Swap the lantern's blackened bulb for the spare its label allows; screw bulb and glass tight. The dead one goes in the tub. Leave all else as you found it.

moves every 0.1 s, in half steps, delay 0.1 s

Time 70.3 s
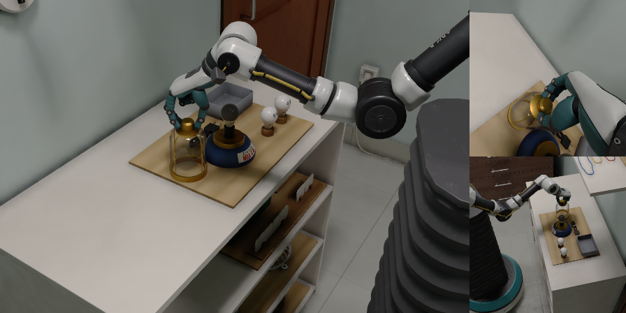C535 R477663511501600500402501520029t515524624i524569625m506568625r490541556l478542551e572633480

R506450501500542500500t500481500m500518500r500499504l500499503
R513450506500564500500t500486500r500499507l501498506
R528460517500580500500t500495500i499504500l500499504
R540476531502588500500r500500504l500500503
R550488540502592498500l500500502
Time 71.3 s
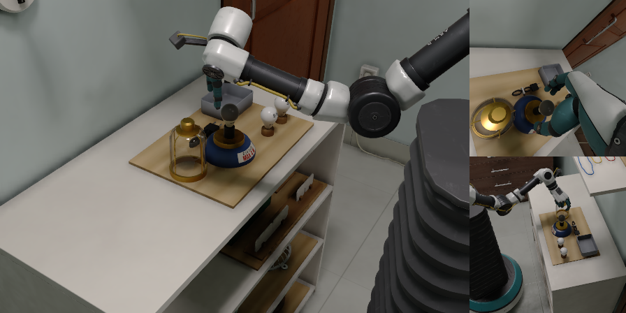C535 R493652525500600499497501600064t515507624i524586626m507586625r490540566l478540559e567629474

R540512531502578498500
R530520521500564498500l501499501
R518520509500548500500
R509516502500534500500
R502508500500516500500
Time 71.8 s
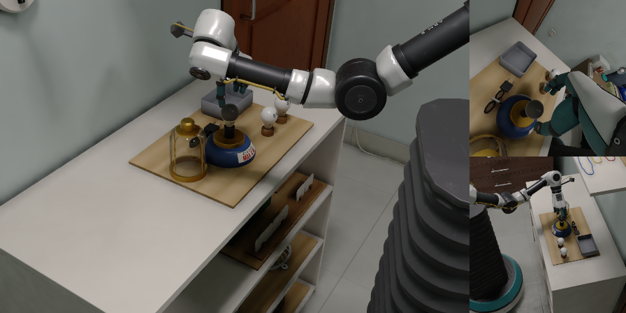C535 R501656531500600500554500584064t515507624i524586626m507586625r490540566l479539560e562623481

hold
R502496498500500500500
hold
R502500498500504500500t500506500i500496500m500495500
R501512496500516500500
R501524496500532500500i500496500
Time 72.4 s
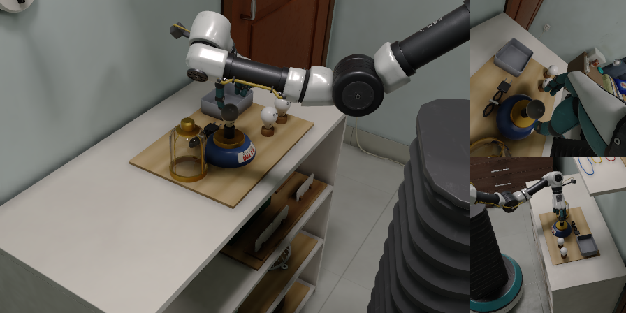C535 R501658531500600500560500580060t515510624i524584626m507584625r490540566l479539560e560622482

R499532496500544500500t500505500i500495500m500495500
R502536498500548500500i500495500m500495500
R504530497500540500500t500504500i500495500
R504518497500528500500t500504500i500495500m500496500
R502506498t500504500i500495500m500496500
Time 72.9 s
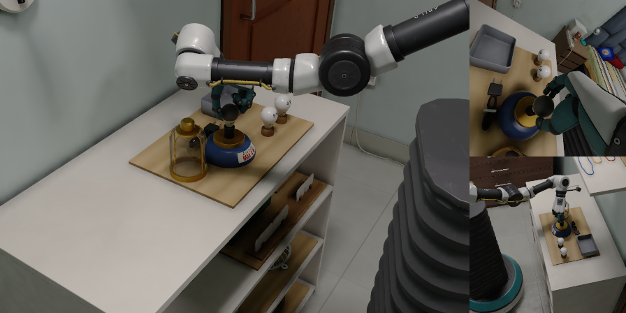C535 R501667531500600499584500554046t515516624i524577626m507577625r490540566l479539560e554613485

R502498498500504500500i500494500m500496500
Rt500498500i500494500m500496500
Ri500499499m500496500
Rm500499500
Rt501508499i500495499m500498499r500500499l500500499
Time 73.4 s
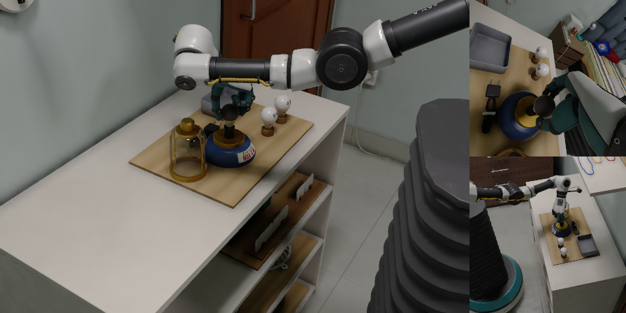C535 R501667531501600499586500551042t515516624i524573626m507572625r490540566l479539560e552610486

Rt501515498i499492499m499496499r500500497l500500497
Rt502519497i499489499m499493498l501500497
Rt501517497i499489498m500492498r500500497
Rt501517497i499488498r500500497l501501497
R502498498500488502500
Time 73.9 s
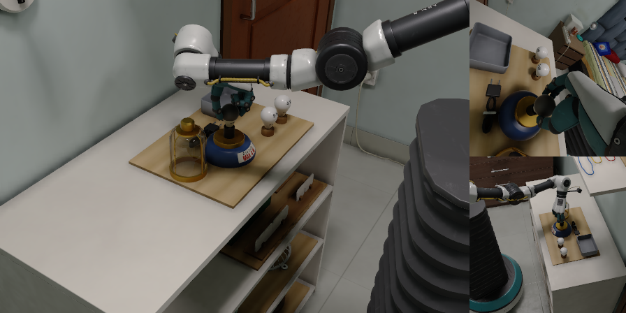C535 R501668531501600499586500551039t515519624i524572626m506572625r490540562l480539556e552610486

R502496498500468502500t501514497i498490498m500494498r500500497
R502496498500452500500t501516497i498489498m500493498r500500497l500500498
R502496498502446500500t501517497l500500498
R501496496500434500500t500515498i499490498m500494499r499501497l500500498
R501498496500418500500t500512498i499491498m500495499l500501498
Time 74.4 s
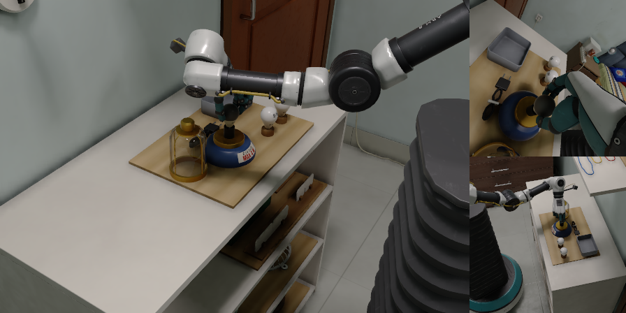C535 R501667531500600500557500582039t515519624i524572626m506572625r490540558l479540553e562623482

R501498496500404500500t500512498
R501498496500396502500t501514497i499490498m500493498r500501499l500501499
R501498496500394502500t501516497i499489498m500492498r500501499l500501499
R501498496500392500500i499488497
R501498496500392500500r500501499
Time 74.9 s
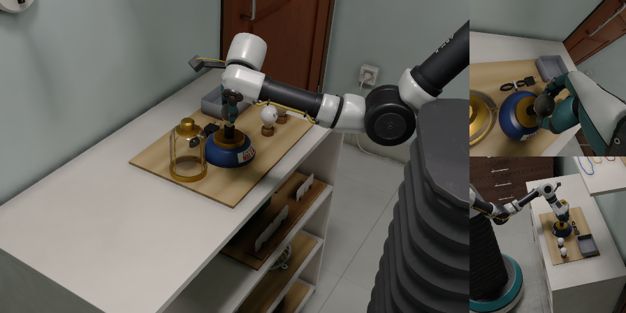C535 R501667531501600500470500595038t515519624i524573626m507572625r490542556l478541551e581638479

R501498496498392500500t501516497r500501499
R503496495498392500500
R503496495498392500500
R503498493498392500500
R503498493498392500500
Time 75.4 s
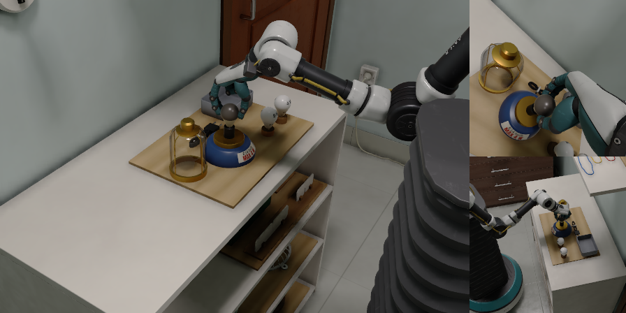C535 R501667532501600501407501538038t514520624i525573625m507573625r490543556l478541551e593641492

R503496495498392500500
R505496495496392501500t504516497m499491497
R505498495496392499500
R503496495498394498500
R506496497498394498500
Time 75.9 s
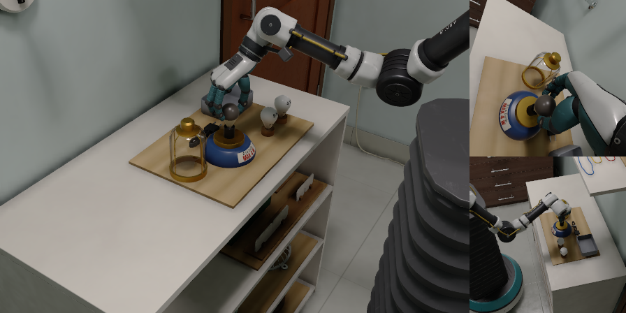C535 R501667531500600501417501445038t513519624i524572625m506572625r490543556l478541551e592633512

R506496497498398498500
R506496497498408498500
R506496497498424498500
R506496497500438498500
R504496497500446500500
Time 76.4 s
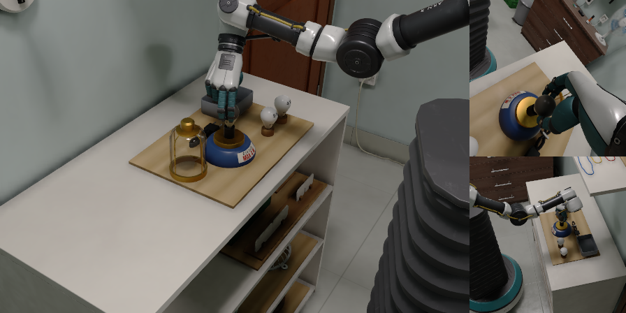C535 R501667531500600500487500401038t514519624i524572625m506572625r490543556l478541551e566613512

R506496497500456500500t505517497i498488498
R506496497500474500500t504515497i498489498m501493498
Rt504513498i498491498m501495499
Rt503515498i499490498m500495499
Rt503517497i499489498m500494499
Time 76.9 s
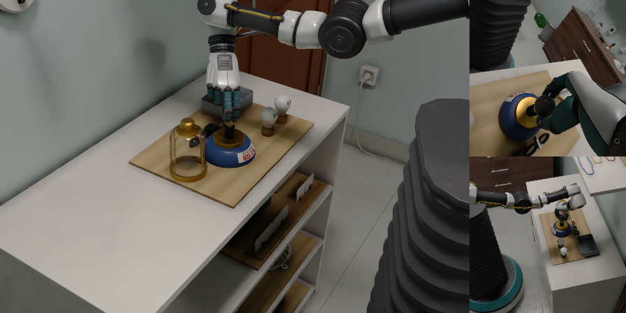C535 R501667531500600500508500400039t515518624i523572625m506572625r490543556l478541551e558605511

Rt502510499i499493499m500496499
Rt501502500i500499500m500499500
Rt500498500i500502500m500502500
Rt501496500i500504500m500504500
R504496499500510500500t501493500i500509500m501508500r500499501l500499501
R502494500500530500500m500508500r500497503l501497503
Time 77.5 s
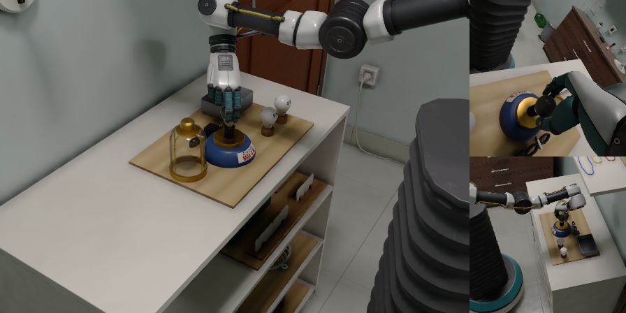C535 R501667531500600500506500400047t515514625i524576626m506576625r490542556l478541551e559606511

R502496498502546500500t500498500i500505500m500505500r500498506l500498505
R503496495500554500500
R503496495500562502500t500502500r500500503l500500503
R502496498500578502500r500500502
R502496498500592500500r500500502l501500502
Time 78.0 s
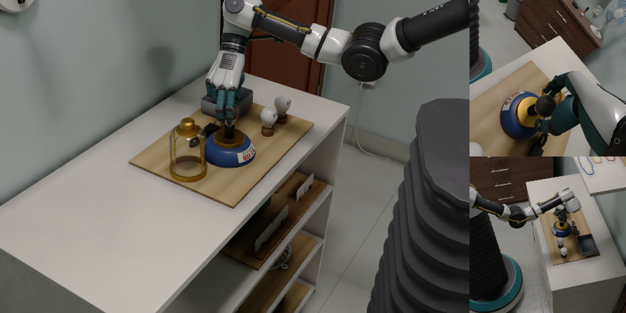C535 R501667531500600501462501408054t515512625i524581626m506581625r490540562l478539556e572619514

R501496496500600500500r500500502
R501496496500604500500r500500502
R501496496500606502500r500500502l500500502
R501496496500606502500r500500502
R501498496500606500500
